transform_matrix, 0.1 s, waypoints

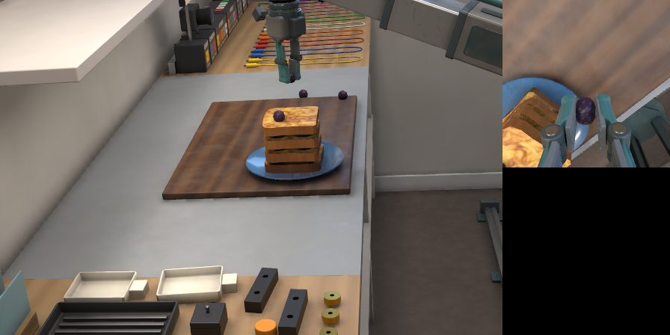R 683 -207 1015, 0 0 -100, -68 -73 0, 17. Base. Camera 446 1508 1538, 18 -90 -39, -98 -15 -10
matrix: 0.731 -0.682 0.004 0.683 -0.682 -0.731 0.000 -0.207 0.003 -0.003 -1.000 1.015; gripper: 0.017
base: 0.000 0.000 0.000

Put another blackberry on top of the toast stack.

matrix: 0.735 -0.678 -0.004 0.661 -0.678 -0.735 -0.007 -0.101 0.002 0.007 -1.000 1.029
